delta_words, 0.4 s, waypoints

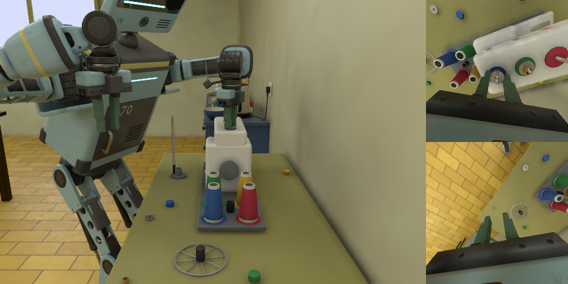R -238 173 759, 0 100 0, 64 1 77, 26. L 61 255 1148, 0 100 0, 53 0 85, 28. Base. Camera 517, 0 27 96, 100 0 0

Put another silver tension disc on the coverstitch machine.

R right 8 down 42 near 17 cw 1 open 4 L right 1 up 15 away 1 open 13 B500500500
